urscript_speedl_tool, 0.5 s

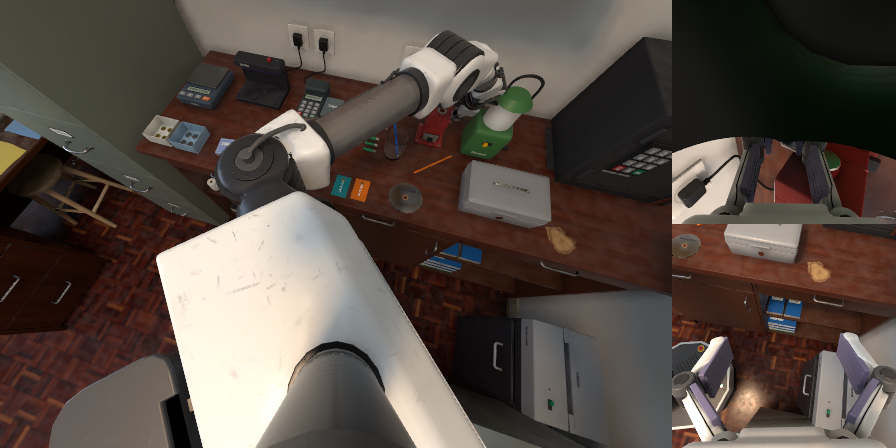R 552 386 -131, 11 63 77, 99 -7 -9, 96. L 444 621 673, 14 87 48, -25 50 -83, 17. Camera 707, 0 93 36, 100 0 0

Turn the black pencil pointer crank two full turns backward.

speedl(in_tool([0.000, 0.000, -0.001, 0.00, 0.00, 0.00]), a=5) # right
rq_move(0) # right
speedl(in_tool([0.000, 0.025, -0.106, 0.00, 0.00, 0.00]), a=5) # left
rq_move(218) # left
